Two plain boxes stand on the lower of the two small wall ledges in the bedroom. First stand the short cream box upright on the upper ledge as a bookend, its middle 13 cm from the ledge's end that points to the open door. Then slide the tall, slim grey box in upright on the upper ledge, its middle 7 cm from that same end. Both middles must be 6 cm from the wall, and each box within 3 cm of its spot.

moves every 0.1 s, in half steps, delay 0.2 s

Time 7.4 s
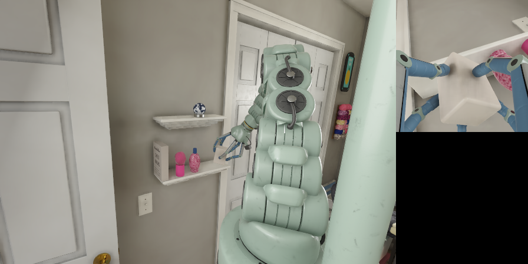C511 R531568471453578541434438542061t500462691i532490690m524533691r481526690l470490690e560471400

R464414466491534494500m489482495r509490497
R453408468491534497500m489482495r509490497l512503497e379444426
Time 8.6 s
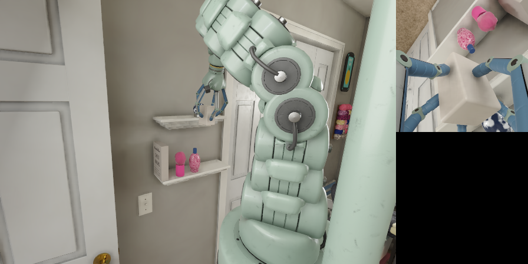C511 R504512451493587548475452584061t500462691i532490690m524533691r481526690l470490690e505451362

R448456481m490481495r509491497l512502497
R462472489m490481495r509491497l512502497
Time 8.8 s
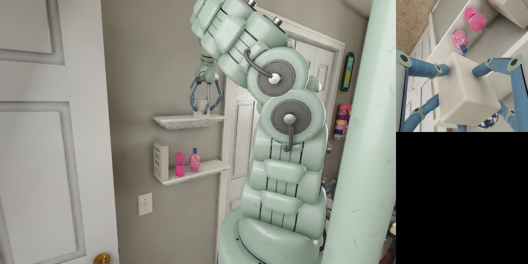C511 R497506448493587548476452584061t500462691i532490690m524533691r481526690l470490690e503450360

R481488496m490481495r509491497l511502497
Rm490481495r509491497l511502497
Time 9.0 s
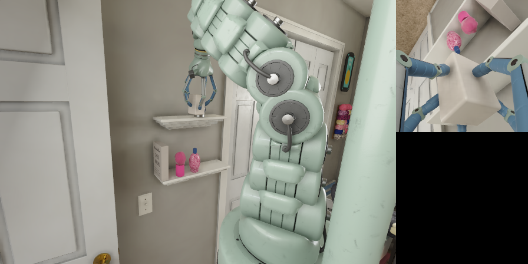C511 R494504447493587548476452584061t500462691i532490690m524533691r481526690l470490690e503449359

R500500500498500501500m490481495r509492497l511502497
R500500500m490481495r509492497l511502497
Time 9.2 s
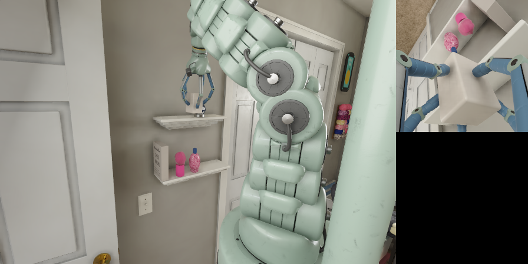C511 R494504447493587548476452584061t500462691i532490690m524533691r481526690l470490690e503449360

Rm490481494r509492497l511502497
R499500503m490481494r509492497l511502497
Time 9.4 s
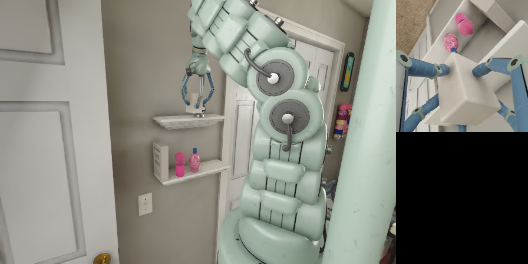C511 R494504447493588547476452585061t500462691i532490690m524533691r481526690l470490690e503449360

R491502515m490481495r509492498l511502497
R480504532502502499500m490481495r509492497l511502497
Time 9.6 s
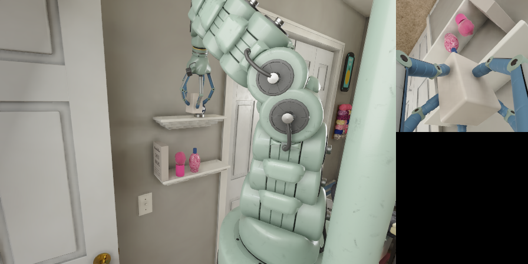C511 R493504447493588547476452584061t500462691i532490690m524533691r481526690l470490690e503449360

R467508552503502498500i482506495m490481495r509492497l511501497
R459512562503502498500m490481495r509492497l511501497
